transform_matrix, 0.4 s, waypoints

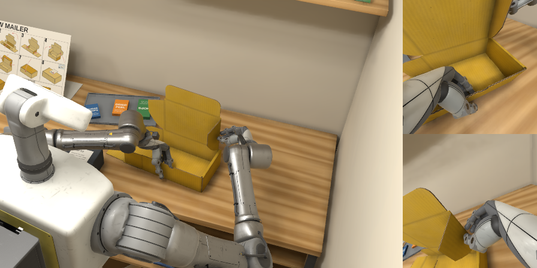R 745 -131 952, 7 85 -51, 99 -13 -7, 9, tips 17 42 131, 25 66 134, 7 68 134, -11 71 131. L 604 15 827, -34 -41 -84, -94 7 34, 19, tips 16 -33 135, 25 -68 135, 6 -68 135, -11 -66 129. Base. Camera -461 -587 2111, 68 30 -67, 45 -89 6
right matrix: 0.123 0.990 0.074 0.745 0.503 -0.126 0.855 -0.131 0.855 -0.068 -0.514 0.952; gripper: 0.009; thumb: 0.017 0.042 0.131; index: 0.025 0.066 0.134; middle: 0.007 0.068 0.134; ring: -0.011 0.071 0.131
left matrix: 0.084 -0.936 -0.341 0.604 -0.908 0.069 -0.413 0.015 0.410 0.344 -0.844 0.827; gripper: 0.019; thumb: 0.016 -0.033 0.135; index: 0.025 -0.068 0.135; middle: 0.006 -0.068 0.135; ring: -0.011 -0.066 0.129
base: 0.000 0.000 0.000

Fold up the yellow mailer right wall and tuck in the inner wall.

right matrix: 0.126 0.989 0.072 0.758 0.504 -0.127 0.854 -0.163 0.854 -0.071 -0.515 0.950; gripper: 0.028; thumb: 0.016 0.030 0.134; index: 0.025 0.073 0.135; middle: 0.007 0.074 0.135; ring: -0.011 0.074 0.131
left matrix: 0.097 -0.924 -0.369 0.599 -0.901 0.076 -0.428 0.016 0.424 0.374 -0.825 0.810; gripper: 0.020; index: 0.024 -0.068 0.135; middle: 0.005 -0.070 0.136; ring: -0.015 -0.097 0.135
